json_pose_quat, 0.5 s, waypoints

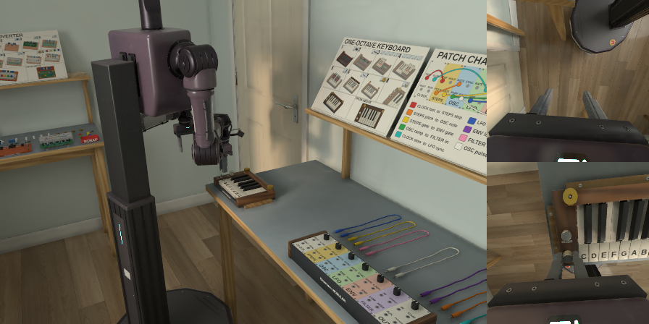R 339 30 79, 0 0 -100, -27 -96 0, 19. L 334 283 111, 0 0 -100, -97 26 0, 60. Base. Camera -737 -1380 804, 60 71 -37, 75 -66 -4
{"right": {"position": [0.339, 0.030, 0.079], "rotation": [0.000, -0.991, 0.135, -0.001], "gripper": 0.019}, "left": {"position": [0.334, 0.283, 0.111], "rotation": [0.000, -0.608, 0.794, -0.002], "gripper": 0.060}, "base": [0.000, 0.000, 0.000]}

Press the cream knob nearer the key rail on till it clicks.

{"right": {"position": [0.329, 0.033, 0.077], "gripper": 0.000}, "left": {"position": [0.334, 0.284, 0.110], "rotation": [0.002, -0.609, 0.793, -0.001]}}
